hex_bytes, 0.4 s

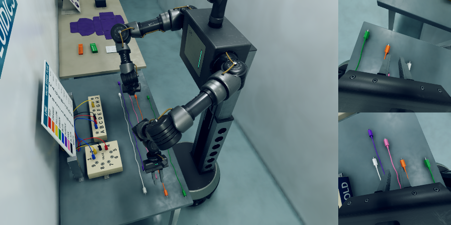R -170 1076 1174, -10 85 51, 98 0 19, 23. L 29 1074 547, 20 86 -47, -92 0 -38, 23. Base. Camera 1155, 5 73 68, 100 -8 0

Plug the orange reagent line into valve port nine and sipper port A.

82491098F897969739C9A8547139B47899778A0C9A800800800
